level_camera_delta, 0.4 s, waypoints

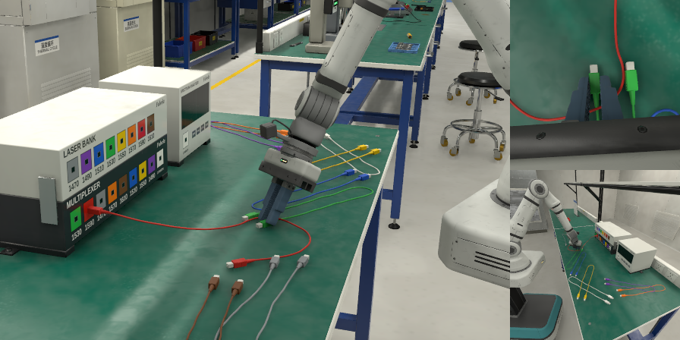R 39 504 1224, -39 87 -31, -64 -1 77, 11. Base. Camera 521, 1 32 95, 100 -3 0

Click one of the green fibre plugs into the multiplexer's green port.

R470450487500511500489
